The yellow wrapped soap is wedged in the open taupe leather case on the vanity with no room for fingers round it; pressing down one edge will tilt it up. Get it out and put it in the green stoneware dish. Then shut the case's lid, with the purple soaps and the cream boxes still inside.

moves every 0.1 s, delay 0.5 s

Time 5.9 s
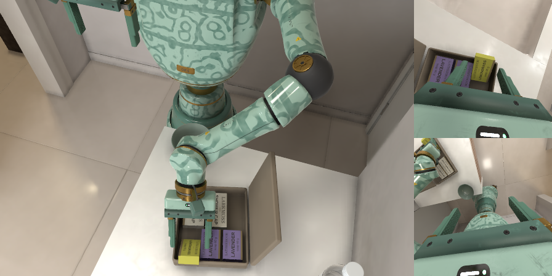C556 R450613385500600500405500530110e396571432 L490701311498579439400500504068e549622369

hold
L500499500
L500499500500500500462
hold
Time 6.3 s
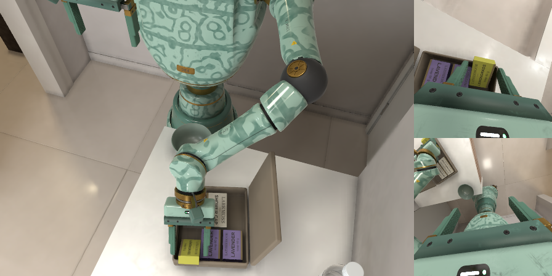C556 R450613385500600500405500530110e396571432 L489705306497577437400500504065e546626369

hold
hold
hold
hold
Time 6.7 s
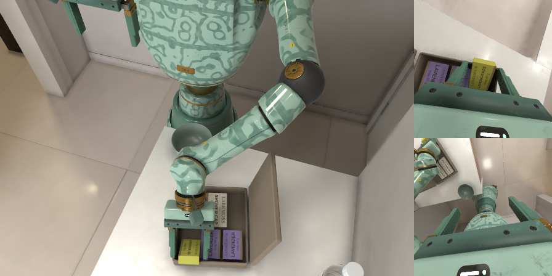C556 R450613385500600500405500530110e396571432 L489705306497577436400500504051e546626369

L500485502505500500500
L500471504510500500500
L500465511514500499500e504472499
L500469521515501499500
L499481536514501499500
L499495550512500499500
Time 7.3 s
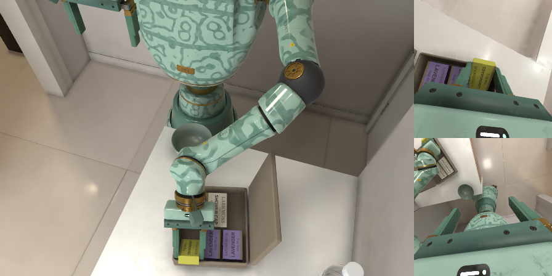C556 R450613385500600500405500530110e396571432 L489703306497579438400500505047e547625369

L499503557511500499500
L500505559511500499500e506490501
L500506560511500499500e503491501
L499506560511500499500e502492501
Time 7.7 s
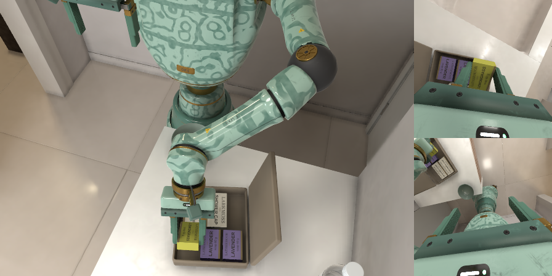C556 R450613385500600500405500530110e396571432 L489691315498589455400500505047e550615369

L499505559511500499500e501492501
L500505560511500499500
L500505560511500500500
L499505559511500500500
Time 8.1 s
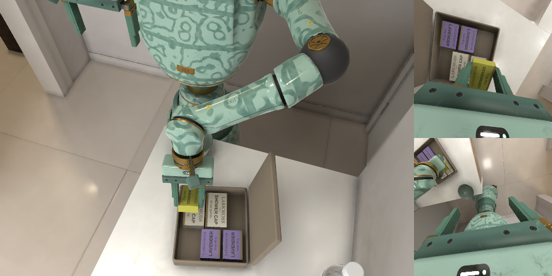C556 R450613385500600500405500530110e396571432 L489693339499595469400500506047e554610369

L499504552510500499500
L500503543508501499500
L500502527505500500500
L500501513503500500500
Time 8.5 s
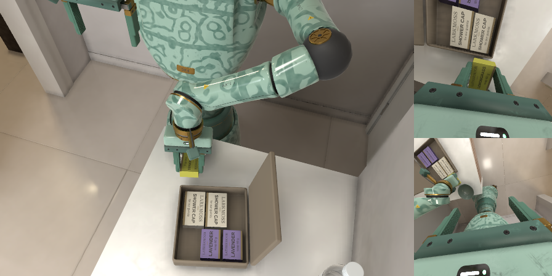C556 R450613385500600500405500530110e396571432 L488695364499599483400500506047e553608369

hold
hold
hold
L501511504500500500509
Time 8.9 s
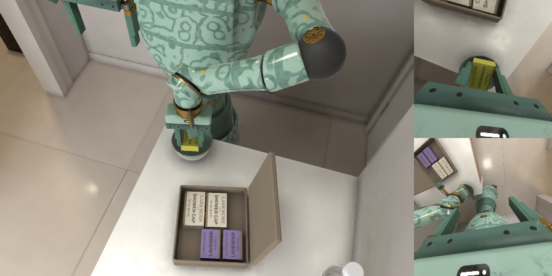C556 R450613385500600500405500530110e396571432 L488696381500600493400500506047e550608369

L501522507
L501524507
L501520505
L501517503
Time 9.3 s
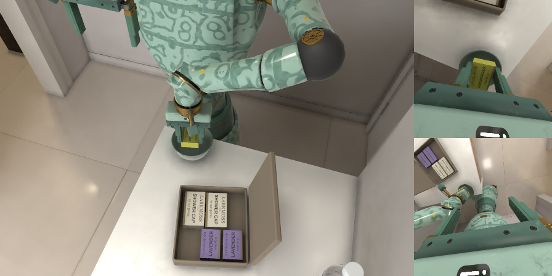C556 R450613385500600500405500530110e396571432 L488697382500600495400500506047e550608369

L500514501500500500510
L500508500500500500505
hold
hold
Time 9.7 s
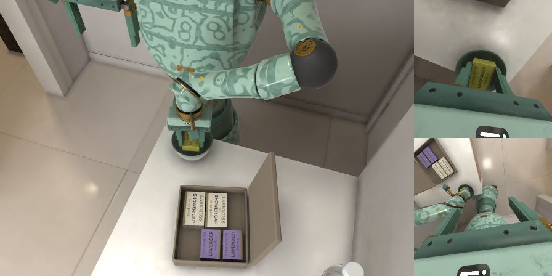C556 R450613385500600500405500530110e396571432 L488706385500600495400500506048e548615368

hold
hold
L500485503
L501471503
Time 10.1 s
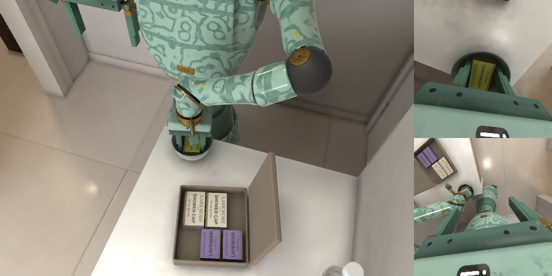C556 R450613385500600500405500530110e396571432 L488710385500600495400500506053e547618368

L504463497498500500500
L507461488497500499497
L513465473496500498500
L517471460495500498500
L519474455494500498500
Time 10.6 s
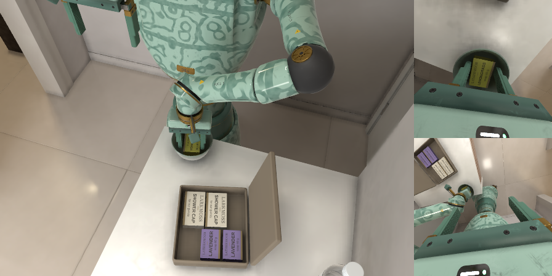C556 R450613385500600500405500530110e396571432 L489704385500600495400500506053e548614369

L519474455494500498500
L518474455494500497500
L519474455493501497497
L519474455493501498500
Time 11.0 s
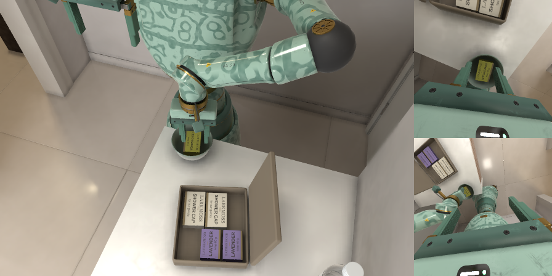C556 R450613385500600500405500530110e396571432 L493689375501599489400502506050e557603371

L519473455493500498500
L519473455493500498500
L519474456493500498497
L521474456493500498496
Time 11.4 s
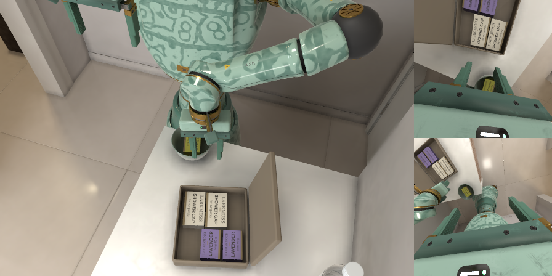C556 R450613385500600500405500530110e396571432 L501678355504598480400506507047e566598374

L525475458492500498500
L533480464492500498500
L540484472493501498500
L541490482494501498500
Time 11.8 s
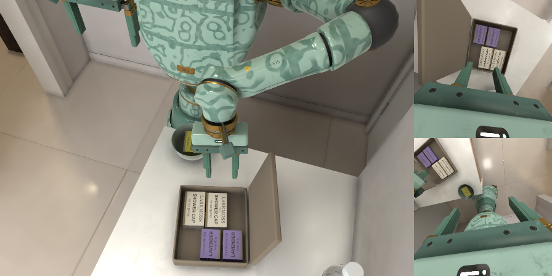C556 R450613385500600500405500530110e396571432 L510667336506595471401509507044e571596376

L537495491495500498500
L524498497
L510499499
hold
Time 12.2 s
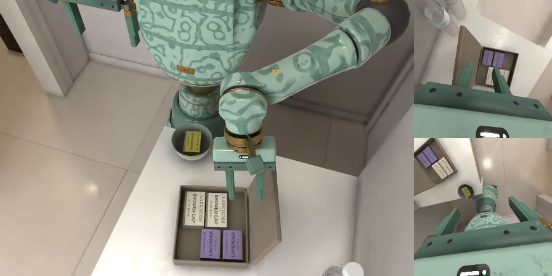C556 R450613385500600500405500530110e396571432 L523659320509592461401512506043e579596379

hold
hold
hold
hold
